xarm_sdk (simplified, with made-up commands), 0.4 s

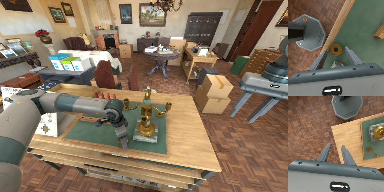R 417 -378 1148, 0 0 -100, 49 87 0, 46. L 437 145 888, 0 0 -100, 86 51 0, 77. Base. Camera 141 2 1445, 80 3 -60, 4 -100 0
right.set_servo_cartesian([416.7, -377.6, 1147.7, -179.9, -0.1, 150.9])
right.set_gripper_position(308)
left.set_servo_cartesian([436.7, 144.9, 888.1, -180.0, 0.0, 120.8])
left.set_gripper_position(511)
base.move(0.0, 0.0, 0.0)

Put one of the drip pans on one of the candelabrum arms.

right.set_servo_cartesian([417.0, -377.4, 1147.7, -179.9, -0.1, 150.9])
left.set_servo_cartesian([437.0, 143.8, 867.1, -180.0, 0.1, 120.8])
base.move(0.0, 0.2, 0.0)
